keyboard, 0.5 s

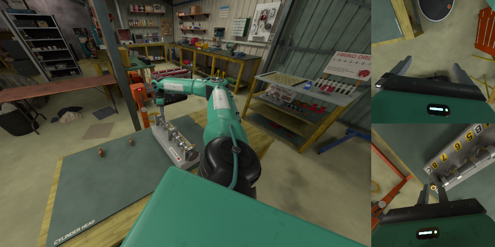R -166 485 743, 0 100 0, 11 0 -99, 22. L -417 91 -223, 1 100 0, 17 -1 -98, 110. Base. Head -66 38. Camera 666, 0 62 78, 100 0 0

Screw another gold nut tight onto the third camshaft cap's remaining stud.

R> q58
